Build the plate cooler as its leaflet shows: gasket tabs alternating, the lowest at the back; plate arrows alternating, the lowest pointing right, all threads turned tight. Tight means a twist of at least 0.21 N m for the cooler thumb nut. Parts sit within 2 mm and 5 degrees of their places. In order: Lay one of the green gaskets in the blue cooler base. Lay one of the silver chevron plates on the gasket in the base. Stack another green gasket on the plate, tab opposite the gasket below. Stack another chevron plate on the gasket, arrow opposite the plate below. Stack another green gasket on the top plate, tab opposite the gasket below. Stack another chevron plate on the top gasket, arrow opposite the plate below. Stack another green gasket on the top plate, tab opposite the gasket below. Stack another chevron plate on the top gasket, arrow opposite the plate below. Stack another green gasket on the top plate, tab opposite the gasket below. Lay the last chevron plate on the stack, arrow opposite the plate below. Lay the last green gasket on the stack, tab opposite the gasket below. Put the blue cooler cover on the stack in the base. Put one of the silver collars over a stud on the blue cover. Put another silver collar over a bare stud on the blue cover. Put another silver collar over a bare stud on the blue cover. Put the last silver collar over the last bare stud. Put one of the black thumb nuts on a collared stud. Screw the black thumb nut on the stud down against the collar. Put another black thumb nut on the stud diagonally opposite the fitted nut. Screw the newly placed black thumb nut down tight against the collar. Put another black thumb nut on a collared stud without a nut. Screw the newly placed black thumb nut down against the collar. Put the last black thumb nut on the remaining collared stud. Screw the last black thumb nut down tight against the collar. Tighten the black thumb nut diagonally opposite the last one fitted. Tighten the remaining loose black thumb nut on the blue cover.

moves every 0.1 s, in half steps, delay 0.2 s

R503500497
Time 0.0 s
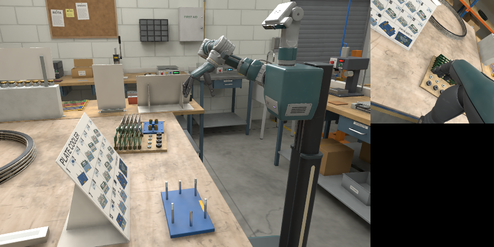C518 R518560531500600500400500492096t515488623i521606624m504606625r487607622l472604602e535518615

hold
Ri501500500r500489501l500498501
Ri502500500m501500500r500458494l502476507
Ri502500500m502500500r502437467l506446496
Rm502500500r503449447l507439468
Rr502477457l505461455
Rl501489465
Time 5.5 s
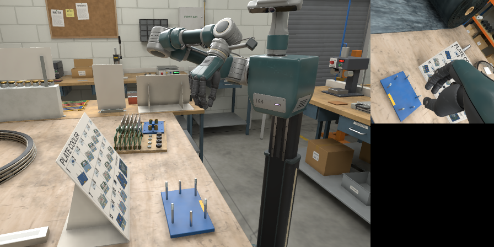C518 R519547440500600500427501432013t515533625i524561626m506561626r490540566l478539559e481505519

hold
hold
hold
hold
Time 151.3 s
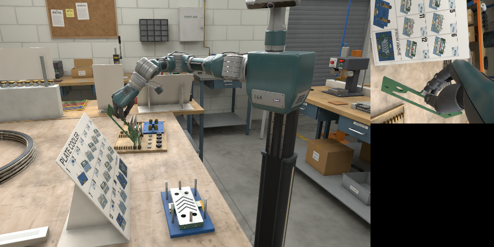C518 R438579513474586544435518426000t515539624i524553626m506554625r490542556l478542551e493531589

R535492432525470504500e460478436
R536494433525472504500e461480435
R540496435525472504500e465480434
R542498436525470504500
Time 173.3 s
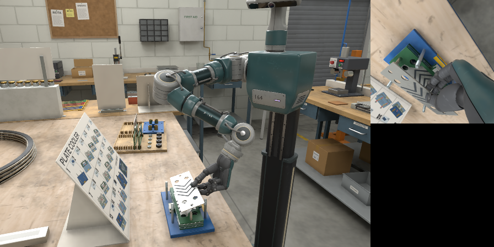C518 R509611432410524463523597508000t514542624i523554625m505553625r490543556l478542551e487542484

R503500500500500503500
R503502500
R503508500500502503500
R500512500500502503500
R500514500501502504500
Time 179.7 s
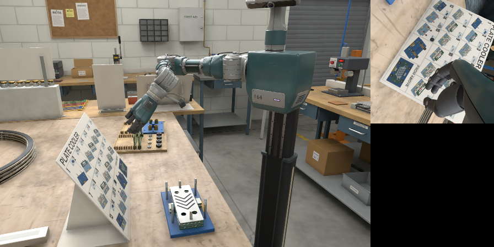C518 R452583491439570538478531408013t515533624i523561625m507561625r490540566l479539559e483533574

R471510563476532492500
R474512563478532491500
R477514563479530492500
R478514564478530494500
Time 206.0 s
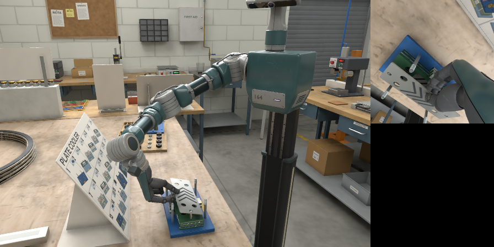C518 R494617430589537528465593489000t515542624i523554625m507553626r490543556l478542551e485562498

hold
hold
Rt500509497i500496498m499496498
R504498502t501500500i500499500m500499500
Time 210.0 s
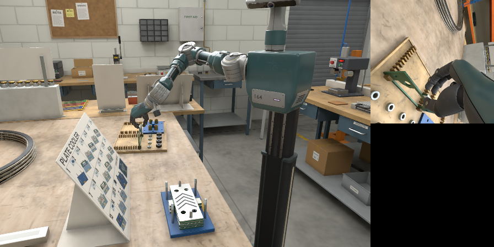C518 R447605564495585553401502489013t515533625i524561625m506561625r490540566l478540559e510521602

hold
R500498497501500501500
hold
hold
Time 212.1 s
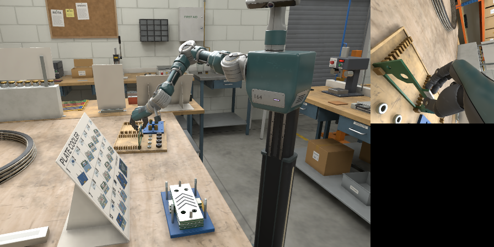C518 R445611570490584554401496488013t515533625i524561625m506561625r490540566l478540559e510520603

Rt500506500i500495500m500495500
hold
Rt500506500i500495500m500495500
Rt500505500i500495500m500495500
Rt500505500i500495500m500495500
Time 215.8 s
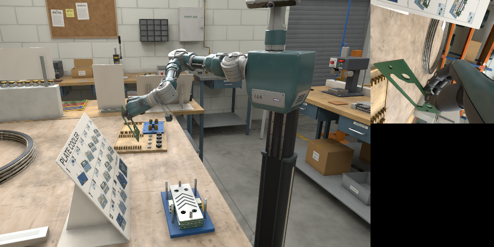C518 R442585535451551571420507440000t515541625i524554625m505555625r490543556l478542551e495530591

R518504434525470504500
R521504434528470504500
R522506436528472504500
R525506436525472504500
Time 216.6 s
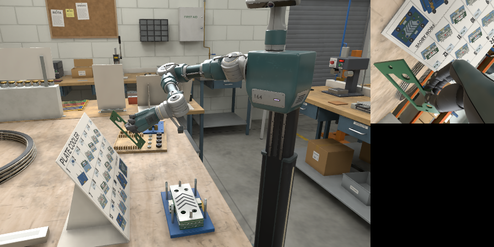C518 R447587506422523558449531420000t515541625i524554625m505555625r490543556l478542551e484545574

R533506442527472502500
R534506440525470504500
R536508442525470504500
R537508443525472504500
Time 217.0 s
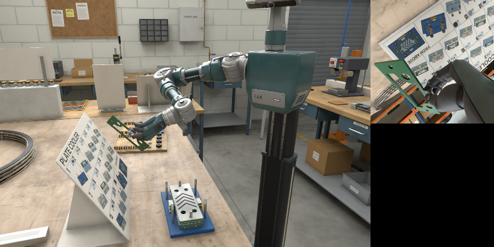C518 R453588493411511544465546418000t515541625i523555625m505555625r490543556l478542551e481550565

R539508445525472504500
R540508446525472504500
R543508446527470502500
R544508448525470504500e491504459
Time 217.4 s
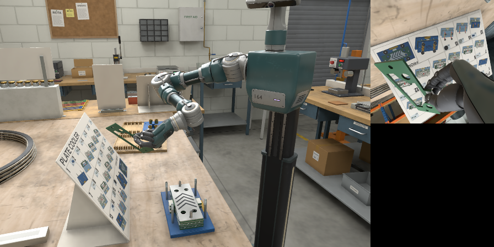C518 R459589480403502526481560422000t514541625i523555625m505555625r490543556l478542551e479555557

R546510449525472504500
R546510449527472505500
R548510452527472502500
R550510454525470504500
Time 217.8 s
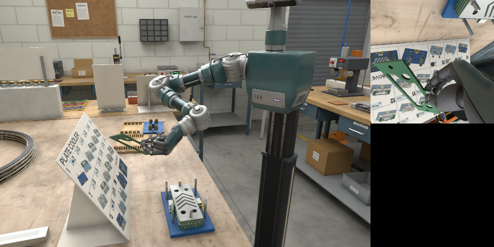C518 R468591468400497505494574433000t514541625i523555625m505555625r490543556l478542551e477557547

R551512455525470504500
R551512458525472504500
R551512458527472502500
R554514458527470502500
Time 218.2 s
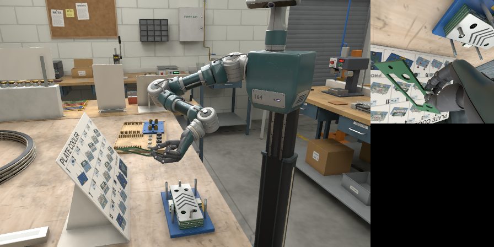C518 R477594458401496483505585448000t514541625i523555625m505555625r490543556l478542551e476559538

R556514461525470504500e502498452
R558516465525472504500e502496449
R558516465525472504500
R558518465527472502500
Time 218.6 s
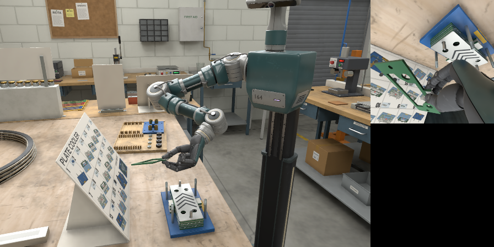C518 R488597448407499463512594467000t514541625i523555625m505555625r490543556l478542551e477560528

R559516467527470502500
R562518469525470504500
R562520472524472502500
R559520475524474502500
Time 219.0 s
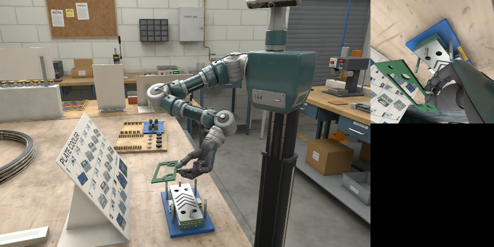C518 R500601440417506445515598488000t514541625i523555625m505555625r490543556l478542551e478560517

R546522482520480503500
R529526490513488502500
R513520496
R504510502
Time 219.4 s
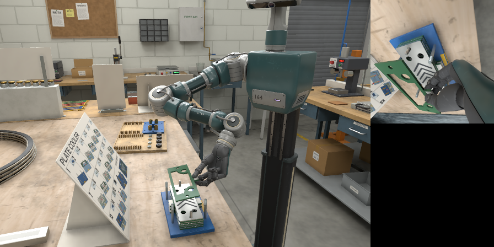C518 R511606435428514432513599507000t514541625i523555625m505555625r490543556l478542551e481561507

hold
R503500500
hold
R503510497497500500500
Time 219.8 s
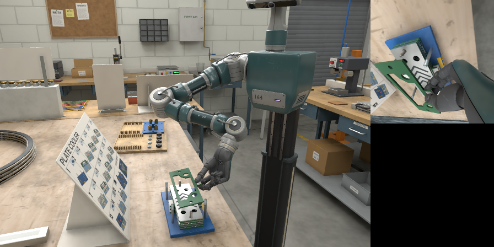C518 R512609435429516431513599509000t514541625i523555625m505555625r490543556l478542551e482562506

R503532497493500501500
R504536499493502501500t500517493
R503520500
hold
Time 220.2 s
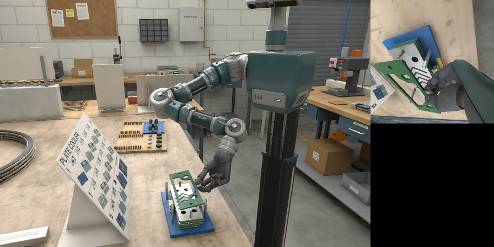C518 R512612434429514431513599507000t514541625i523555625m505555625r490543556l478542551e482564507

hold
hold
hold
R503502500499500501500
R503504500496500501500
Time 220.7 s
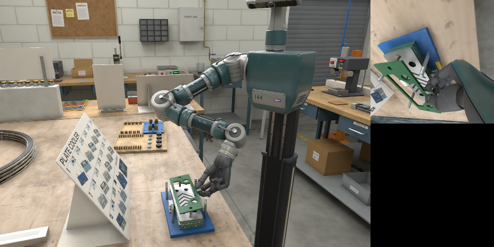C518 R512614434428513431513599506000t514541624i523554625m505555625r490543556l478542551e483566507

R504506499
R503506500
R503506500500500497500
R503506500500500494500
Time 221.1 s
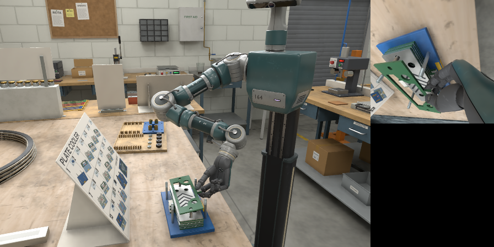C518 R513615434428512431512599504000t514541624i523554625m505555625r490543556l478542551e483566508

R501504499502500493500
R501504499502500493500
R500504500502500493500
R501506501503500492500
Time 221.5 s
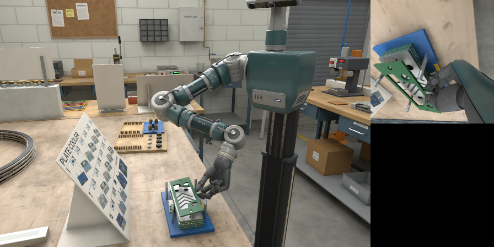C518 R513617434429515431517599504000t514541624i523554625m505555625r490543556l478542551e483566509

hold
hold
hold
Rt501509497i499495498m500496498
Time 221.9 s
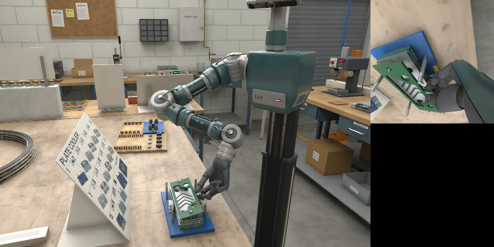C518 R512618434430519432521598506000t514541624i523554625m505555625r490543556l478542551e482566510

R504496499t499500500i500499500m500499500
R513494502t500499500i500501500m500501500
R524494505t500499500i500502500m500502500
R537492507t500499500i500502500m500503500
R541482508t500498500i500503500m500503500
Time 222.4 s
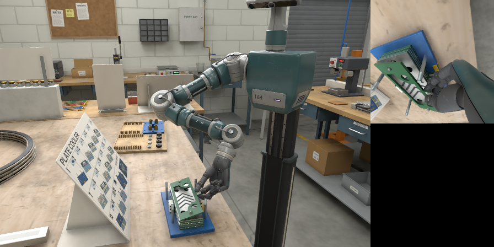C518 R513617434429519432521598506002t514538625i523555626m505555625r490543556l478542551e482566510

R534452507t500494500i500505500m500504500r500500503l501498502
R521428505t501495500i500504500r500499504l500499502
R511444503i500502500m501502500r500498507l500499504
R506476500l500499503
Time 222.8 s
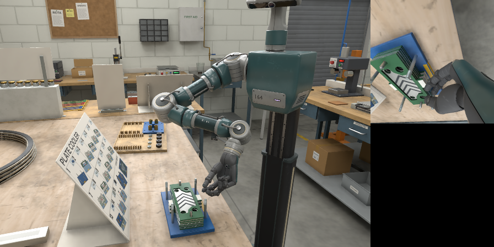C518 R520613436430519432521598506008t514536625i523559626m505559625r490543556l478542551e484567506

Rr500501504l501498505
Rr500500502l501499504
Rr500500502l501499503
hold
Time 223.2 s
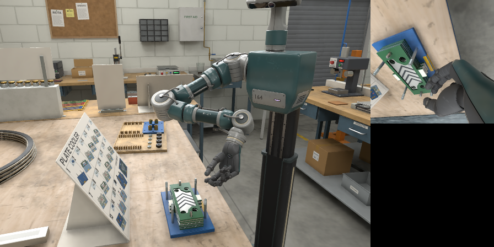C518 R521605436430519432521598506013t515533625i523561626m506561625r490541563l478540556e483564504

Rl500500501
R504500502r500499501
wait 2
Rl501500500
hold
R503496500e497490500
R503482500e497476500
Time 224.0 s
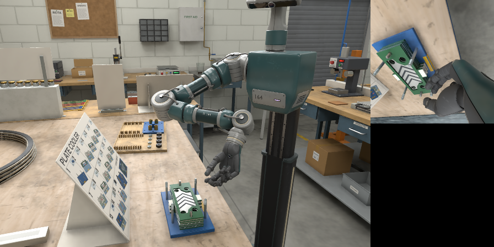C518 R521605436429519432521598506013t515533625i523561626m506561625r490540566l479539559e484565504

R503464500e499462501
R504452499e499452501
R503446500e499448501
R503448500e497450503
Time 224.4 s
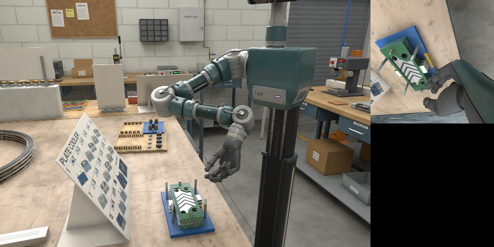C518 R521600436429519432521598506013t515533625i523561626m506561625r490540566l479539559e483560504

R503458500e498456504
R503476500e500470503
hold
hold
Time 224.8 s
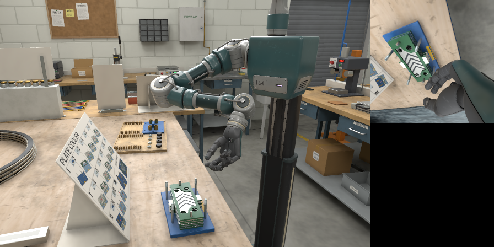C518 R521591436429519432521598506013t515533625i523561626m506561625r490540566l479539559e483550504

hold
hold
hold
B498496500
B492487500
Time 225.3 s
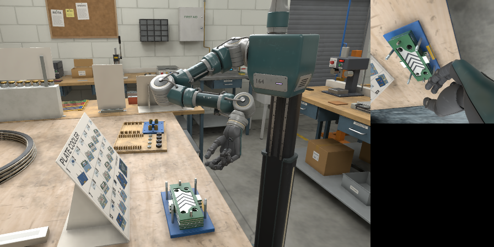C518 R521591436429519432521598506013t515533625i523561626m506561625r490540566l479539559e483549504

B484476500
B480469500
B481470500
B488481500
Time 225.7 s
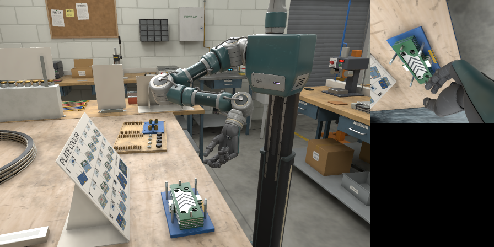C518 R519591442429519432521598506013t515533625i523561626m506561625r490540566l479539559e482549509

hold
hold
hold
hold
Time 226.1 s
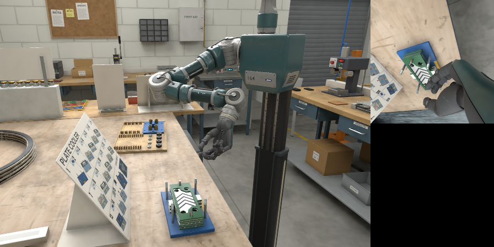C518 R517590452429519432521598505013t515533625i523561626m506561625r490540566l479539559e480549519

hold
hold
hold
hold
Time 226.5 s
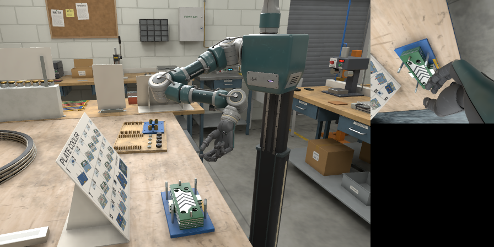C518 R518590451429519432521598506013t515533625i523561626m506561625r490540566l479539559e480549518

hold
hold
R470496515490512495500t500498500i500502500m500502500
R437494526480524491500t500493500i500507500m500507500
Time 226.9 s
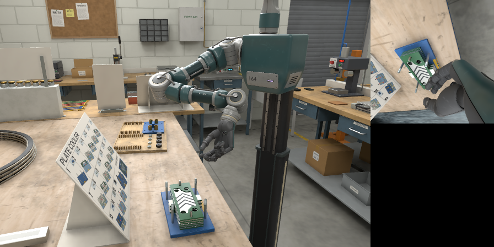C518 R518591451429519432521598506013t515533625i523561626m506561625r490540566l479539559e480549518

R420494537478530488500m500507500
R422494537478530488500
R427496536476530489500
R429496536476530489500
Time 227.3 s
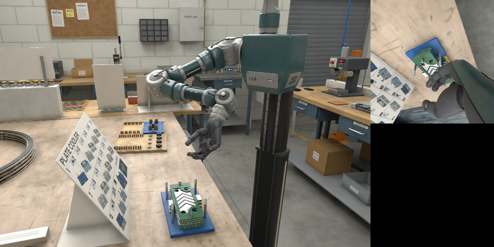C518 R504590457420516442527596490025t514527625i523567626m506567625r490540566l479539559e476548530

R432498542478530488500
R432498544478530488500
R435498547476530489500
R438500547476530489500e500476576
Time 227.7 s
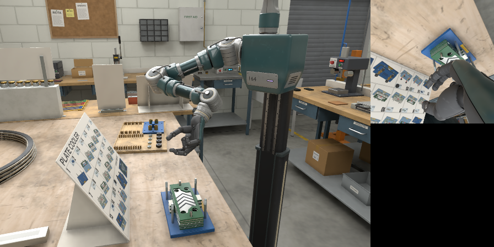C518 R489589465411515458530590468027t514526625i523568626m506568625r490540566l479539559e474546548

R440500548476530489500
R442502549478530488500
R443504553478530488500
R444502555478530488500
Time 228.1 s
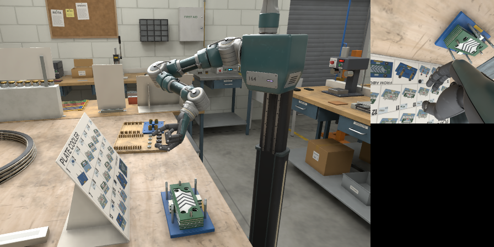C518 R475589476405517476528580447027t514526625i523568626m506568625r490540566l479539559e474542563

R449504556478530488500
R450504558476530489500
R453506558478530491500
R454506559479530489500
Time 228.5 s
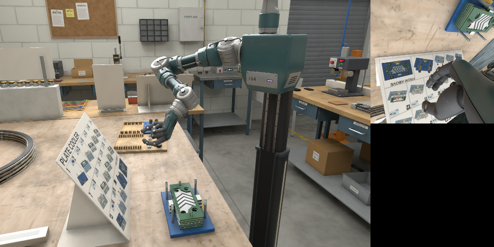C518 R463590488403524493521567429027t514526625i523568626m506568625r490540566l479539559e477538577

R457506562478528488500
R460508565476528489500
R462506565476530489500
R465508565478530488500
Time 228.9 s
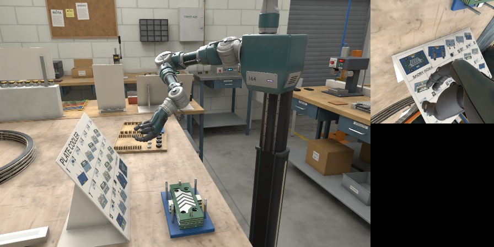C518 R453592502406532509510553416027t514526625i523568626m506568625r490540566l479539559e481532588

R467508567478530488500
R468508568478530488500
R471510571478530488500
R475510573478530488500
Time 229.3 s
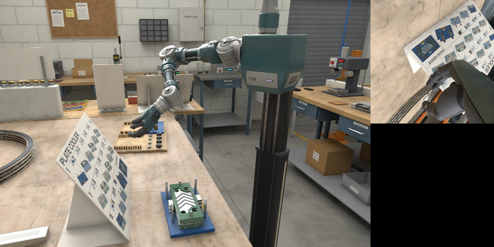C518 R446595516412542523494539408027t514526625i523568626m506568625r490540566l479539559e485526597

R478510573476530489500
R481510573476530489500
R482512574478530488500
R483512576476530486500
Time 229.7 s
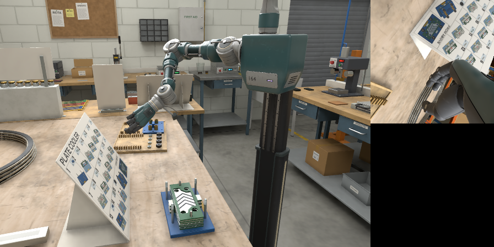C518 R441597532422554533476524406027t514526625i523568626m506568625r490540566l479539559e491518604

R486512576476530486500e530470529
R490510578478530488500e532470528
R493510578478530488500
R496514581478530488500
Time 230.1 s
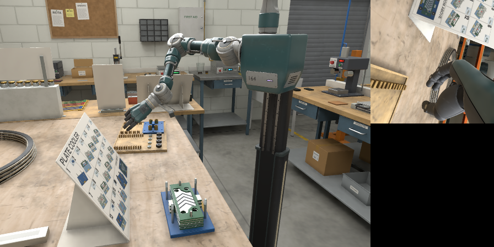C518 R437601548436566539458511410027t514526625i523568626m506568625r490540566l479539559e496511610

R497512579476530489500
R500512579478530488500
R503512579478530488500
R506512579478530488500
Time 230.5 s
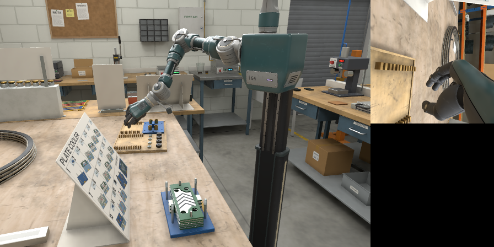C518 R437604565450578539440501420027t514526625i523568626m506568625r490540566l479539559e502505614

R509512582478530488500
R511512582478530488500
R514512583476530489500
R519512581476530489500
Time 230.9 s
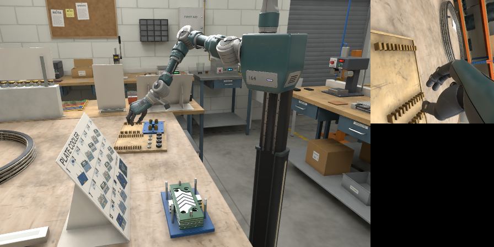C518 R438607582466587535424496435027t514526625i523568626m506568625r490540566l479539559e508501618

R523512583478530488500
R524512584478528488500
R526510583478530488500
R530510582478530488500
